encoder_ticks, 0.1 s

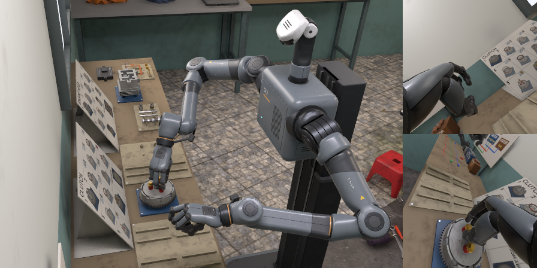R joints 54 59 -72 120 55 -42 21, 510 -23 96, 2 4 -100, 52 85 5, 21, tips 17 28 123, 25 65 125, 6 66 124, -13 40 65. L joints -24 56 -3 129 -6 -19 57, 528 307 198, 64 -12 -75, -74 14 -66, 13, tips 17 -26 108, 26 -67 110, 6 -44 75, -13 -40 67. Torso joints 711. Base. Camera 731 1221 1154, -23 -80 -55, -97 25 4
2660,2719,1227,3415,2676,1572,2288,21,17,28,123,25,65,125,6,66,124,-13,40,65,1776,2686,2011,3514,1982,1837,2696,13,17,-26,108,26,-67,110,6,-44,75,-13,-40,67,711,0,0,2048

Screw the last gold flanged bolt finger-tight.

2743,2717,1209,3346,3016,1595,1889,21,17,28,123,25,65,125,6,66,124,-13,40,66,1776,2687,2011,3513,1982,1837,2696,13,17,-26,108,26,-67,109,6,-44,75,-13,-40,66,711,0,0,2048
